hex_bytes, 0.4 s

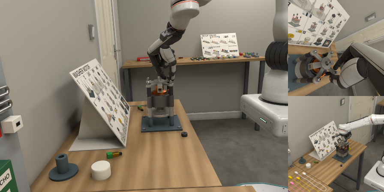R 84 169 898, 24 94 24, -70 -1 71, 7, tips 21 46 176, 22 86 178, 9 62 105, -14 57 94, -30 55 85. Base. Camera 1165, -2 27 96, 100 6 0

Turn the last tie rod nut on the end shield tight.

6E192786D800800800F3F7EE7F37FF7FD7EE7F5800800800800800800800800800800800800
